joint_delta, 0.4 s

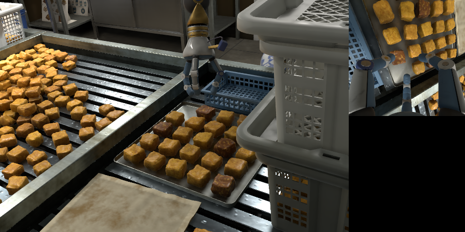R joints 23 21 1 108 37 38 -8, 561 -103 91, 42 24 -88, 72 -68 15, 58, tips 0 -37 146, 32 18 147, -32 19 146. Torso joints 388. Base. Camera 1372 419 590, -68 -52 -51, -56 82 -10

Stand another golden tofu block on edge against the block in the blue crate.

R456541468500538318606501t500500500i500500500m500500500 B500500500
